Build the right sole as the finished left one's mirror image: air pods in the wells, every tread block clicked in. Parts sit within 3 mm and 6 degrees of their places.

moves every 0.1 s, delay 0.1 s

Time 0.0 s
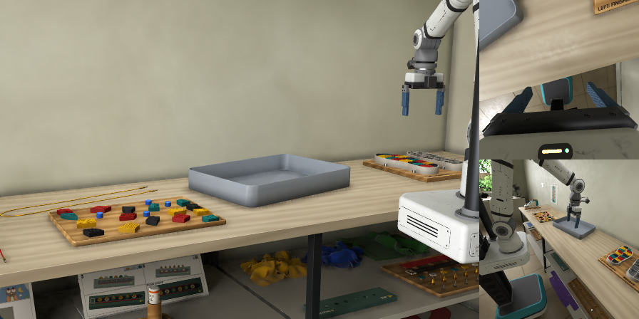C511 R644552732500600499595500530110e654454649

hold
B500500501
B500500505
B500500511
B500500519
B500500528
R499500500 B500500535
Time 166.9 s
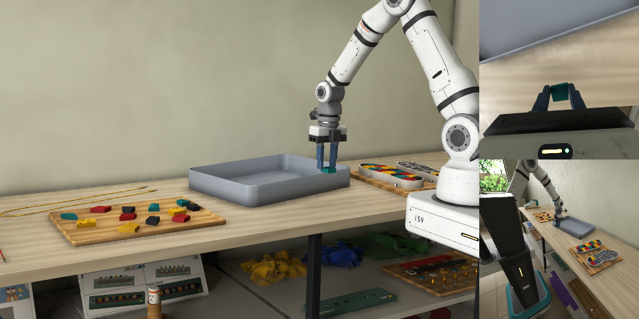C511 R570592714499600499588501548036e608467661

R549500530
R549500531
R549500531500501499500
R550500531
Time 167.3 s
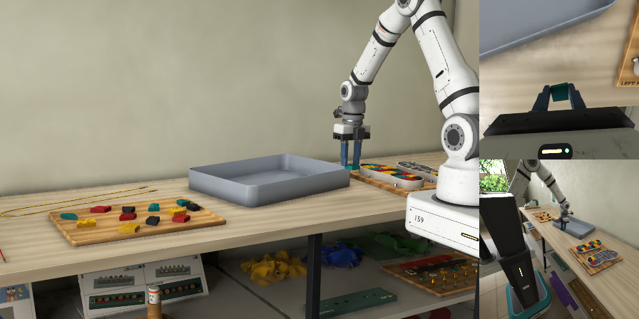C511 R593592728499600500588501547036e619468668

R550500531
R550500531501501500500
R549500531
R549499531
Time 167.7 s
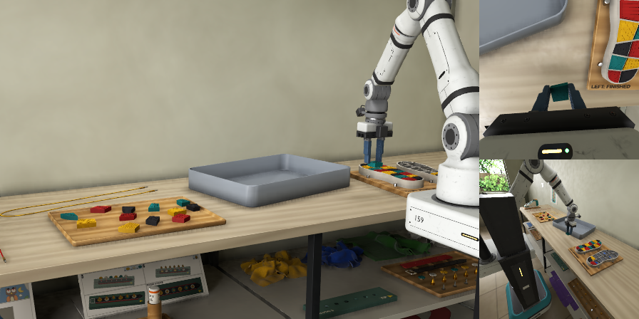C511 R611592739499600499589501546036e626469673

R550499531500501499500
R550500531
R549500531
R549500531501501499500
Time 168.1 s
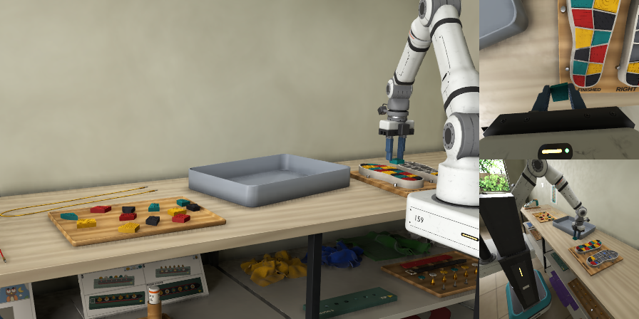C511 R634592753500600499589501545036e638475682

R550500530
R550500530
R549500531500501500500
R549502531
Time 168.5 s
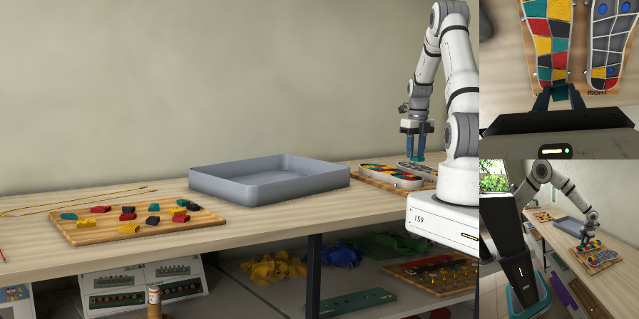C511 R655592765500600500590500544036e648483689

R549506530
R547510529501501499500
R539515525
R529519518
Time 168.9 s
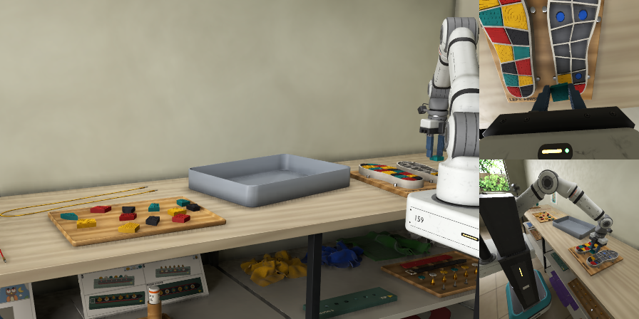C511 R672595776500600499590501543036e655492695

R517520511
R509518506500501500500
R503513502
R501508500
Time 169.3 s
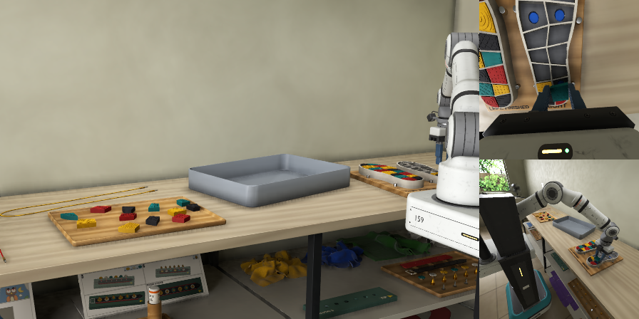C511 R681602781500600500591500542036e660501701

hold
hold
hold
R500502501
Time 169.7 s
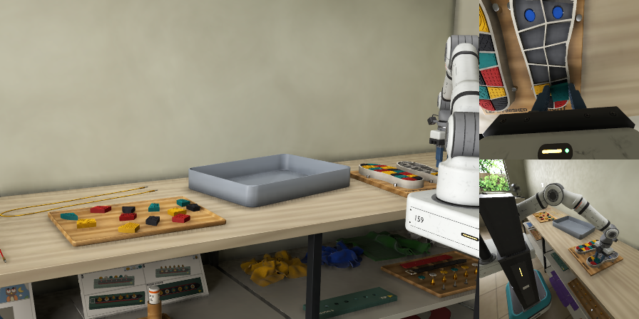C511 R681604781500600500591500542036e661502701

R500504502
R500506502
R499506500
R499507499
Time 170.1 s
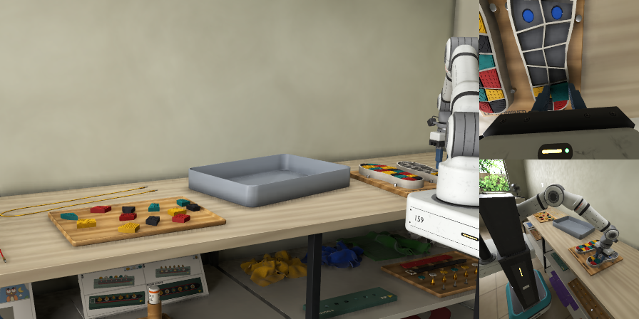C511 R681606782500600500591500542037e661504702

R500507500
hold
R500501500
hold
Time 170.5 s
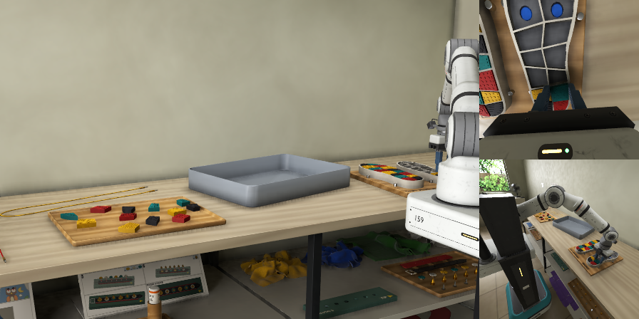C511 R681608782500600500591500542037e661505703

hold
R500500500500500500510
R500500500500500500507
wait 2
R501499497
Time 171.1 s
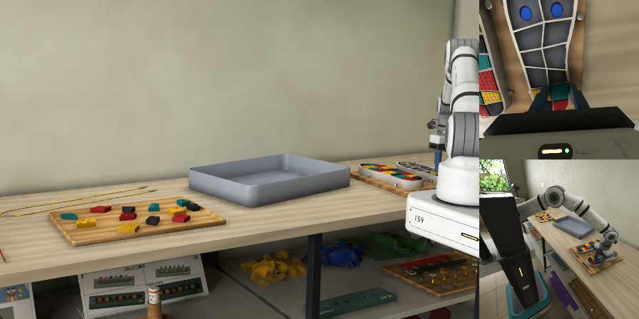C511 R681609782500600500591500542044e661505703

R503497493
R503497492
R502498495
hold
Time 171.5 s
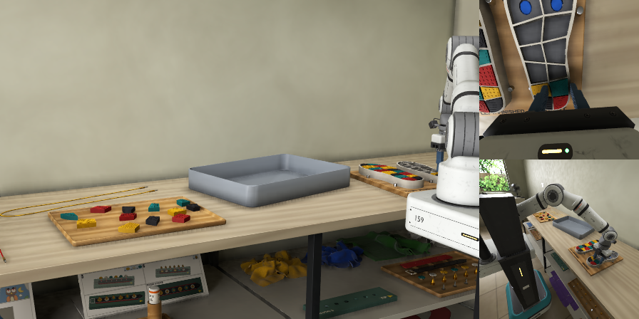C511 R682608779500600500591500542044e661503701

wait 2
R500499500500500500469
R501500501
R501502501
R500506500
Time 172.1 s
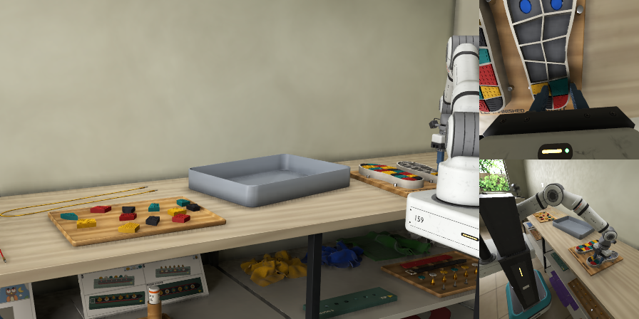C511 R683608779500600500591500542038e661503701

R499510500
R499513499
R500514499
hold
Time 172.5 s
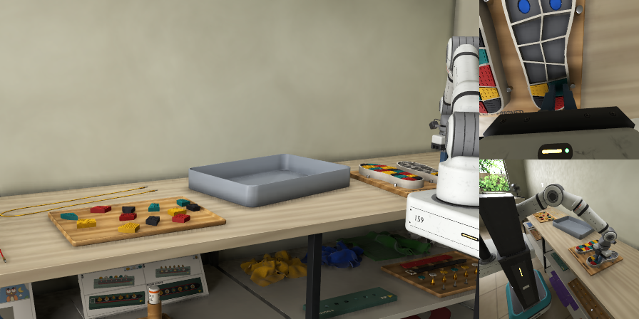C511 R683609779500600500591500542014e662503702

hold
hold
R499503499500500500535
R497492498
R489476494500501500500
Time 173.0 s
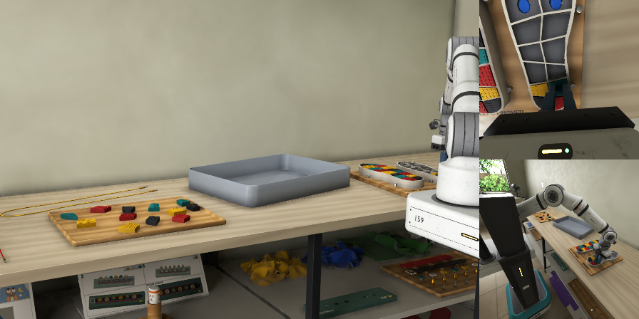C511 R682608779500600500591500542013e662503701

R480462489501503500500
R467464482500504500500
R458473477500504500500
R452483474500505500500
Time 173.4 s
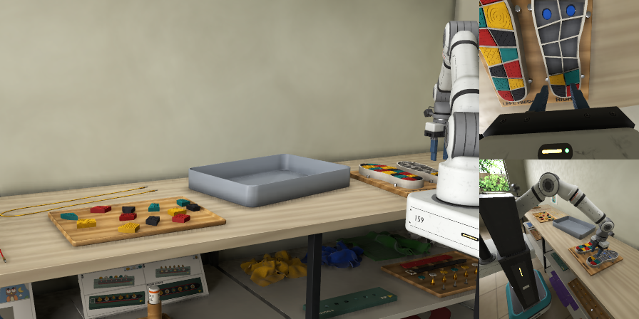C511 R670595773500600500593500538049e654489693

R449491472500505500500
R448497471499505501500
R448499472499505501500
R449500472499505500500
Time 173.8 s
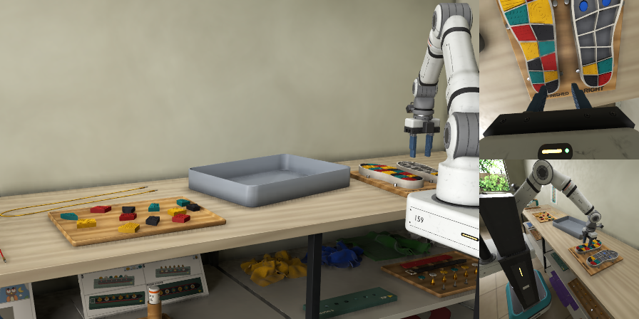C511 R652592763500600500595500531049e646481687

R448500471500505500500
R448500471500505501500
R448500471500504501500
R449500472499504501500
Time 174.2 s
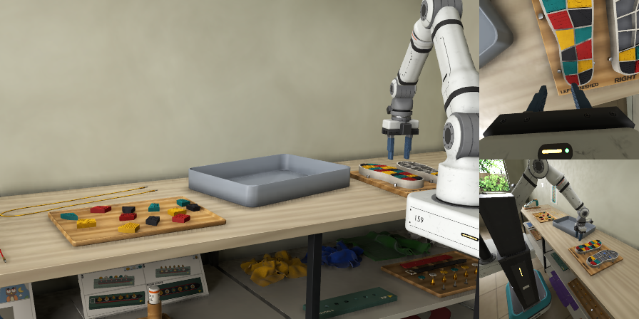C511 R630592751500600500597500525049e636474680

R448500472499505500500
R449500472499505500500
R448500472500505501500
R448500472500505501500
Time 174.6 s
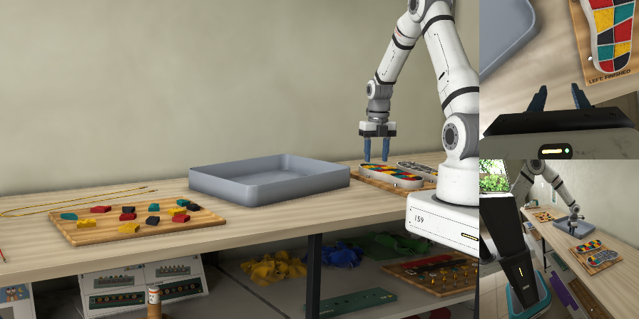C511 R609592740501600500598499518049e626470674

R449499472500505501500
R449500472500505500500
R449500471499505500500
R448500471499504501500
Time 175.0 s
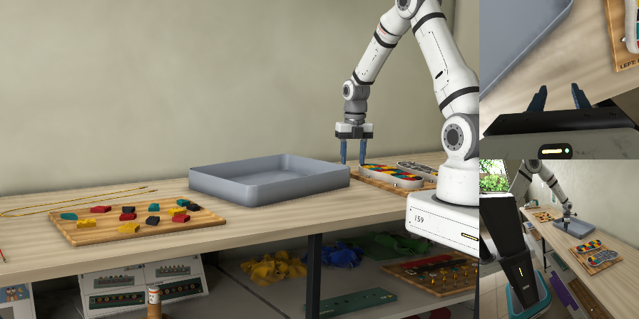C511 R588592729501600501599499511049e617468668

R448500472500504501500
R448500472500505501500
R448500472499505501500
R449500472499505501500
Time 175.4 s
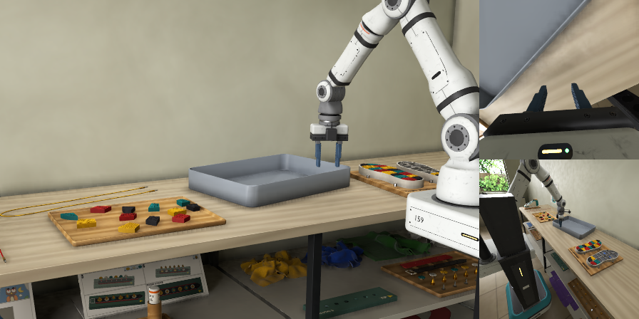C511 R566592717500600500600500504049e607469663

R449500472500505500500
R449499471500505500500
R448499471500505501500
R449500472499504501500
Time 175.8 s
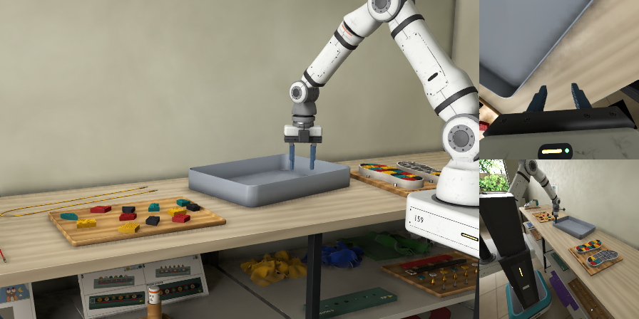C511 R545592706501600500600499497049e596471658

R449500472499504501500
R448500472500505500500
R448500471500505500500
R449500471500505501500
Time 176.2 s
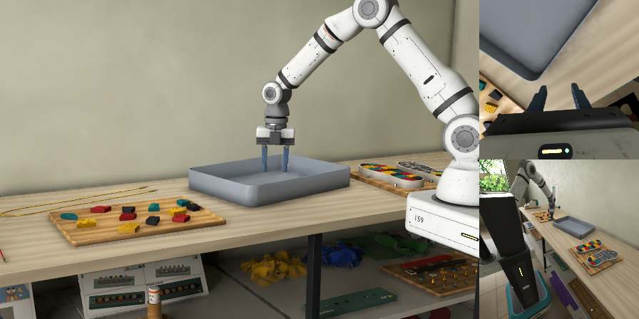C511 R521592693501600500599499489049e583477652

R449500472499505501500
R449499472499505501500
R448500472500504500500
R448500472500504500500
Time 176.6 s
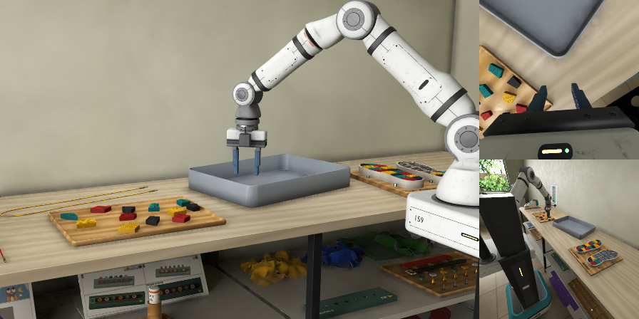C511 R502592683500600500599500483049e574482649

R449500471500505501500
R449502472500505501500
R449504472500505501500
R450511473499505501500
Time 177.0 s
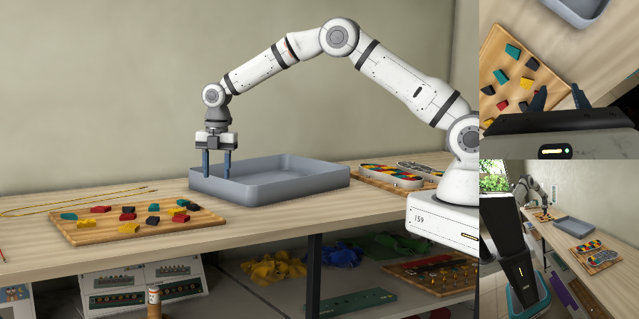C511 R481592672501600500597500476049e562493644

R454517474499505501500
R464524480500504500500
R475527486500504500500
R486525493500504501500
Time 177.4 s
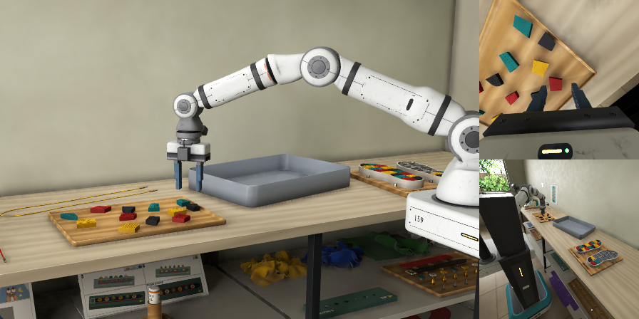C511 R464600663501600500595499470049e550511640

R494520497500503501500
R498513500
R500509500500501500500
hold
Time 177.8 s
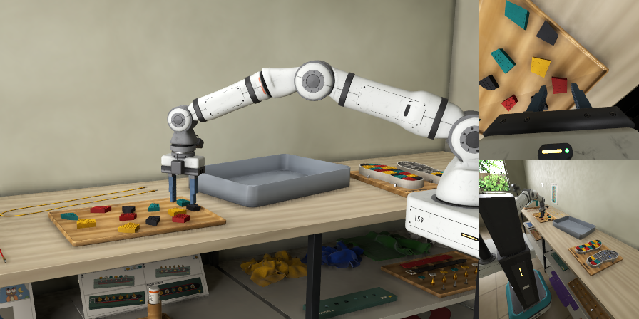C511 R461608661500600500594500467049e547520639

hold
hold
hold
R500507500
R500515500
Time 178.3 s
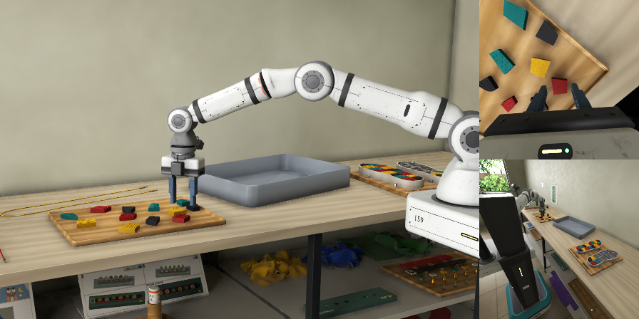C511 R461609661500600500594500466049e547521639

R500520500
R500518500
R501512500
R501507500
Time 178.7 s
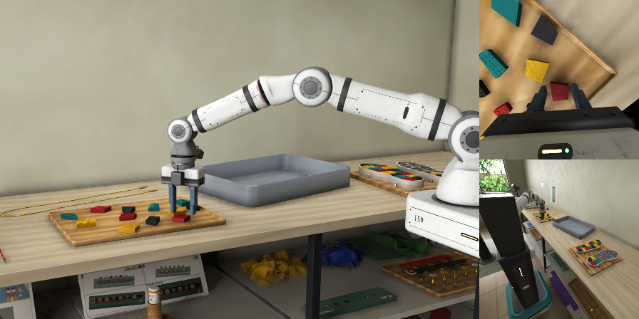C511 R461616661500600500594500466049e546524639

hold
R500501500
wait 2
R500500500500500500485
hold
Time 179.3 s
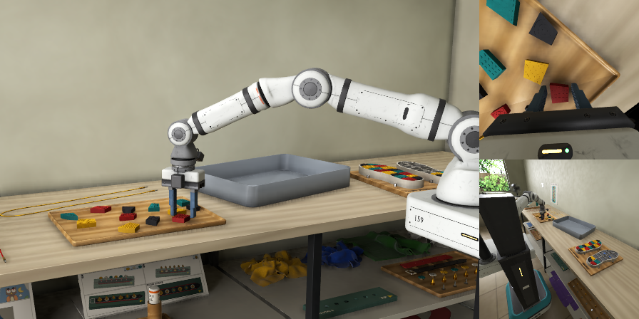C511 R461617661500600500594500466049e545525639

hold
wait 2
R500500500500500500495
hold
hold
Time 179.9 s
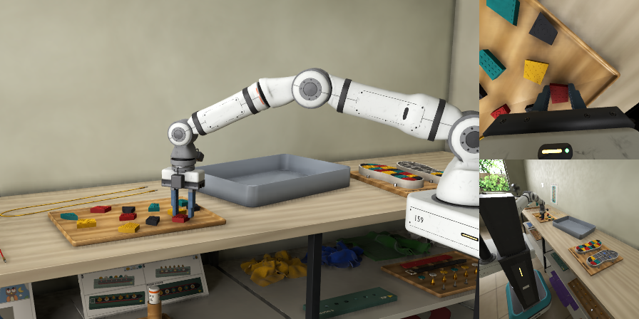C511 R461617661500600500594500466036e545525639

R501489500
R503477501
R507463504500499501500
R513457509500497500500
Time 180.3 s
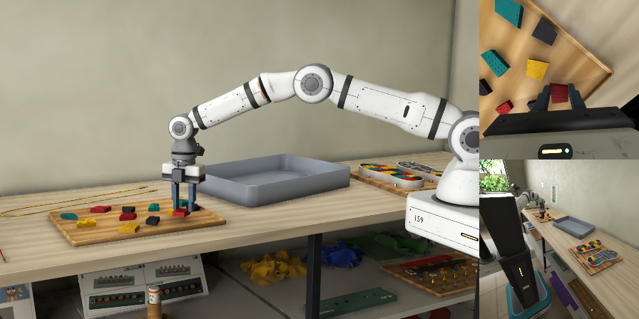C511 R463609662500600500594500467036e547518639

R524457516500496500500
R535463521500495500500
R544473526500495500500
R548483530500495499500
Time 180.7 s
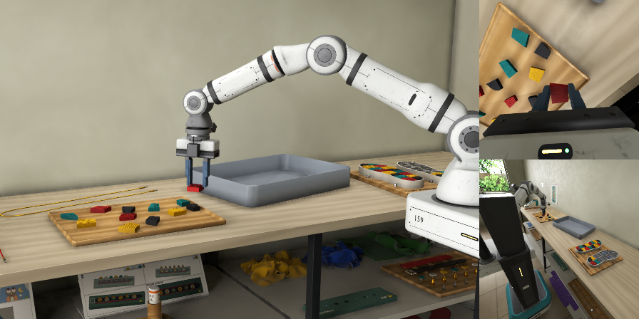C511 R476594670499600500596501473036e558499642

R550493531500495499500
R550498531500495499500
R551499531500495499500
R551499532500494499500
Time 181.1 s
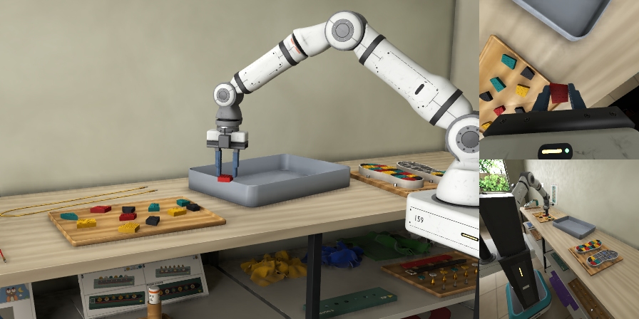C511 R494592680500600500598500479036e567489646

R551500532500494500500
R551500531501495500500
R551500531501495499500
R550500531500495499500
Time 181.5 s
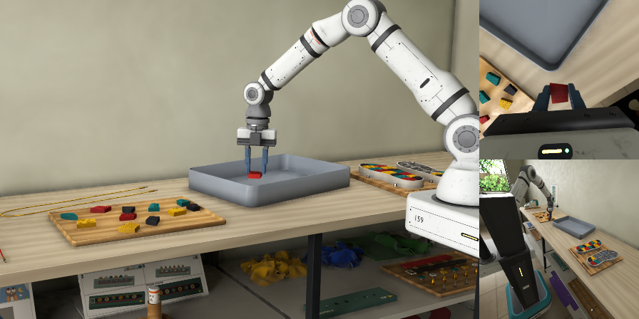C511 R518592695500600500599501488036e581479653

R550500532500495499500
R551499532500495500500
R551500531501495500500
R551500531501495500500
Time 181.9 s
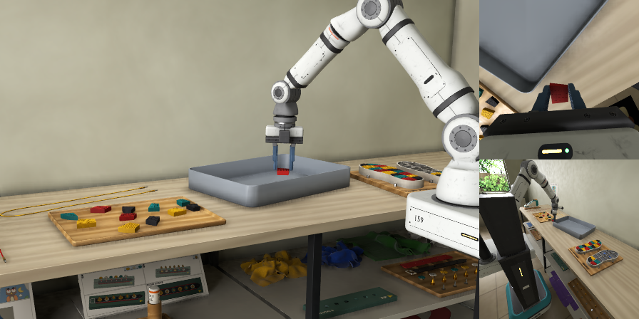C511 R539592707499600500600501495036e592474659

R551500531500495499500
R550499532500495499500
R551500532500495499500
R550500532501494499500
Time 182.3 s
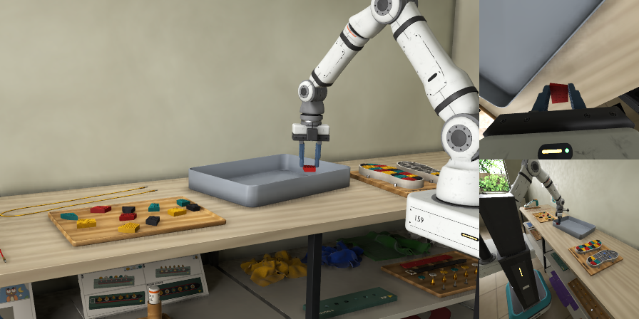C511 R560592720500600500600500502036e602472665

R551500531501494499500
R551500531500495500500
R551500531500495500500
R550500532500495499500
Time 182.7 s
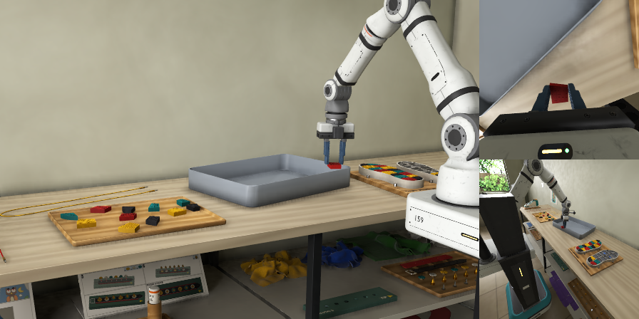C511 R581592733499600499599501510036e612471670

R550499531501495499500
R551499531501495499500
R551500531501495500500
R551500532500495500500
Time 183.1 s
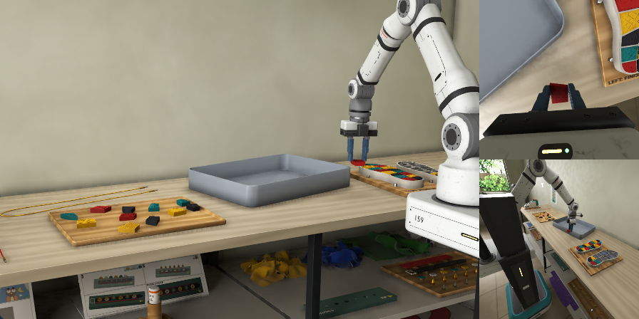C511 R599592744500600500599500517036e619472675

R550500532500495499500
R551500531500495499500
R550500531500495499500
R551500531501495500500
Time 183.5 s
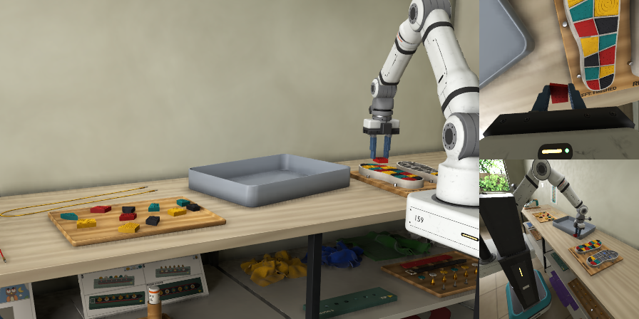C511 R620592756500600499597500524036e629476682

R551500531501494500500
R551500531500494499500
R550500531500495499500
R550502531501495499500
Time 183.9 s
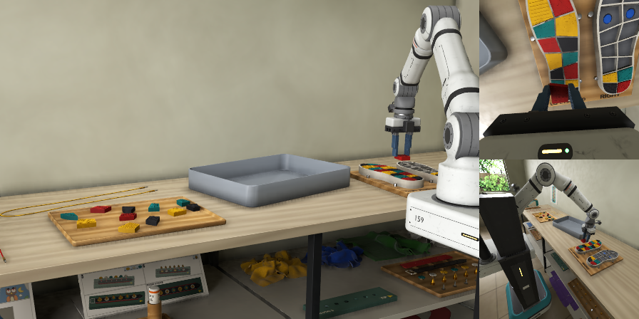C511 R641592769500600499595500532036e639483689

R550505531501495500500
R548510530500495500500
R540517525500495500500
R530520518501495499500
